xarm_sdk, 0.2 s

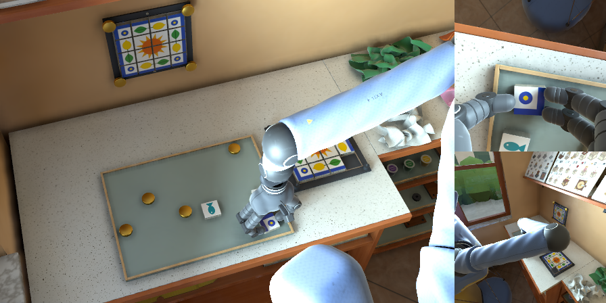R 552 -114 17, 0 0 -100, -11 99 0, 37, tips 0 -32 159, 15 28 160, -15 28 160. Base. Camera -117 233 1358, 55 -19 -81, -31 -95 1
arm.set_servo_cartesian([552.4, -114.3, 16.9, 179.8, 0.1, -173.4])
arm.set_gripper_position(205)
arm.move_thumb(0.0, -31.6, 159.0)
arm.move_index(15.2, 27.6, 160.3)
arm.move_middle(-15.2, 27.7, 160.3)
base.move(0.0, 0.0, 0.0)

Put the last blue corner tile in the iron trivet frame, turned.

arm.set_servo_cartesian([552.6, -114.8, 24.5, 179.8, 0.1, -173.1])
arm.set_gripper_position(118)
arm.move_thumb(0.0, -28.6, 157.3)
arm.move_index(15.2, 25.4, 158.8)
arm.move_middle(-15.2, 25.5, 158.8)
